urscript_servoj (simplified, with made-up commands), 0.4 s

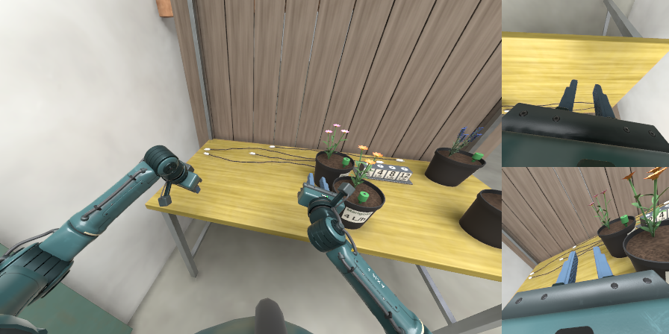R joints 16 21 -35 117 -40 -58 -108, 555 -168 204, 99 -14 -5, -15 -96 -24, 30. L joints 42 41 -35 105 41 -91 17, 549 257 139, 48 -1 -88, 28 95 14, 30. Torso joints 404. Base. Camera 117 8 549, 82 7 -57, 9 -100 0
right: servoj([0.2740, 0.3665, -0.6096, 2.0405, -0.7052, -1.0194, -1.8848])
right: rq_move(185)
left: servoj([0.7277, 0.7149, -0.6051, 1.8316, 0.7185, -1.5801, 0.3043])
left: rq_move(184)
set_torso([0.404])
set_base([0.000, 0.000, 0.0000])

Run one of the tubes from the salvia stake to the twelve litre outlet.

right: servoj([0.3577, 0.2035, -0.5887, 1.9943, -0.6454, -1.3645, -2.0312])
left: servoj([0.8270, 0.6723, -0.7637, 1.7414, 0.6398, -1.6338, 0.1006])
